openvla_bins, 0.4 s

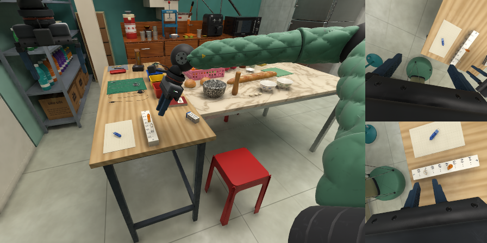R -85 -44 642, -42 81 40, -31 -54 78, 29. L -357 -147 490, 0 82 57, 87 -28 40, 110. Camera 1259, 0 -82 -57

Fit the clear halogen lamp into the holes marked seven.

130 113 118 128 128 129 127 128 128 128 128 128 128 255
